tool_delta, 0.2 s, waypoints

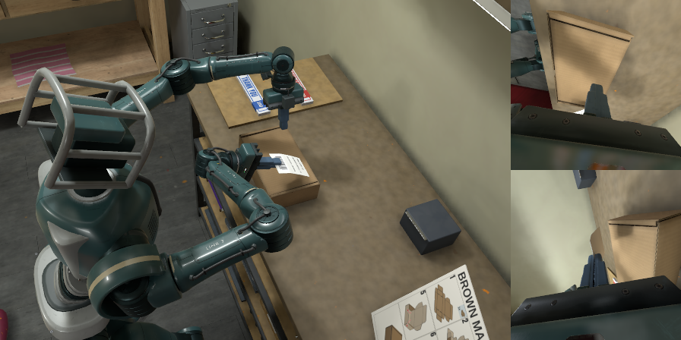R 106 1051 907, 89 32 33, -30 95 -12, 0. L 135 1059 1067, 8 97 -24, 93 1 36, 0. Base. Camera 2039, 4 77 64, 100 -5 0

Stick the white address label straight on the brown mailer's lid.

R454519509509500500500 L500500500500500500501 B500500500
